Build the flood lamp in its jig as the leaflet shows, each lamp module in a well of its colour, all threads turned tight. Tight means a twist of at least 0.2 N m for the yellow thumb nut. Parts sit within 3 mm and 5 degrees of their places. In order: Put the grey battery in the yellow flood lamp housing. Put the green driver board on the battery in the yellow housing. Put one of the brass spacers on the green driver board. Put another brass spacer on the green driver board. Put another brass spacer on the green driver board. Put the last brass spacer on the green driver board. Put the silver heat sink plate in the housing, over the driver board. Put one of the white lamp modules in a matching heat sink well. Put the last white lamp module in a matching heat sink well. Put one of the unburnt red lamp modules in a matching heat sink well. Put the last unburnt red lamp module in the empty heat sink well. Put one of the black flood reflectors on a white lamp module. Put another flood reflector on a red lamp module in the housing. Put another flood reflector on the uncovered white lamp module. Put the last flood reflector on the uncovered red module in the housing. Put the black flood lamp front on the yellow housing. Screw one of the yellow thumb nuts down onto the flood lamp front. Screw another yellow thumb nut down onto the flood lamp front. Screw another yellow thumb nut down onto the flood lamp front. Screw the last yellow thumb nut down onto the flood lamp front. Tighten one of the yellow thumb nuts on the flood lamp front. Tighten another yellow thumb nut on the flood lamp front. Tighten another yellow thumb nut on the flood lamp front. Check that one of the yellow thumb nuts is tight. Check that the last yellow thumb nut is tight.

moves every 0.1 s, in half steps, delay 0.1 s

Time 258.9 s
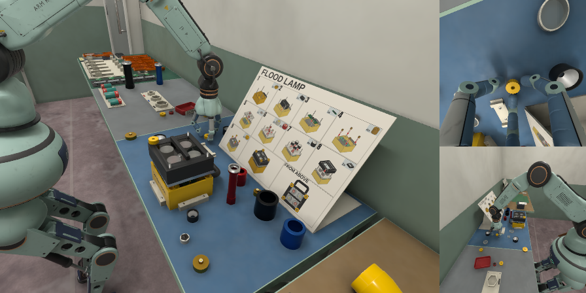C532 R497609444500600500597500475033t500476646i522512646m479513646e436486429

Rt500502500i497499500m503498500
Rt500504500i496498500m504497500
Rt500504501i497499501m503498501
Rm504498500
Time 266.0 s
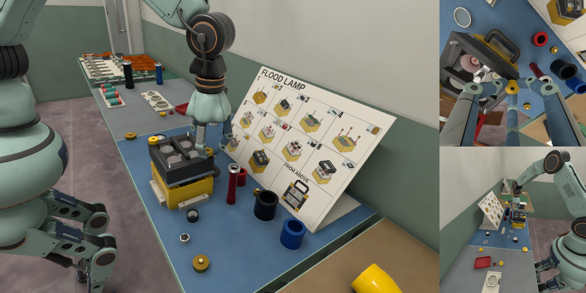C532 R499578371500600500559500419019t500482646i515508645m485508646e428472396

R500502500500610500500
R502502500500608498500
R502502500500610498500
R500502500500610500500
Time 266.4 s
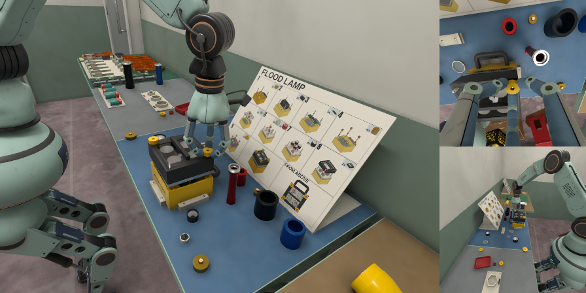C532 R499578371500600500481500402019t500482646i515508645m485508646e428472396

R502504500500608500500
R502504500500608500500
R500502500500610500500
R500502500500610500500
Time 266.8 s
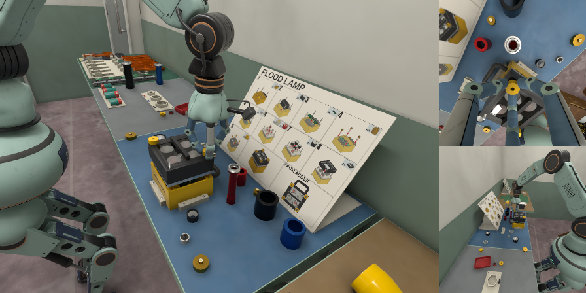C532 R499578371501600499415500447019t500483645i515508645m485508646e428472396

R502504500500600500500
R502502500500562500500
hold
R500504500500504500500i486492492m514490492
